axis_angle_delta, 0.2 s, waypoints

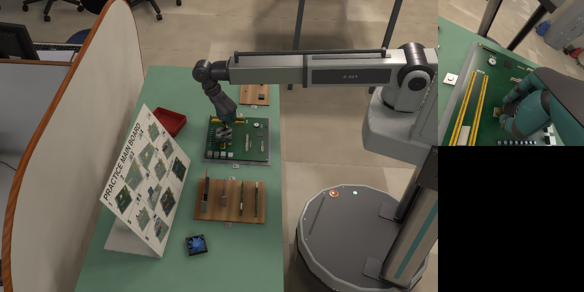R 644 201 68, 12 -1 -99, -99 4 -12, 18, tips 14 29 122, 24 61 123, 6 63 122, -9 30 73, -17 31 64. Base. Camera 96 1384 1228, 31 -63 -71, -90 -44 0

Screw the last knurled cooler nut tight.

position: -0.1 0.0 0.0; rotation: 0.01 0.00 -1.00 24.5; gripper: 0.3; thumb: 0.3 2.2 -0.8; index: -0.2 -1.0 -0.2; middle: 0.0 -1.0 -0.3; ring: 0.0 -0.1 -0.4; little: 0.1 0.0 -0.4
base: 0.0 0.0 0.0
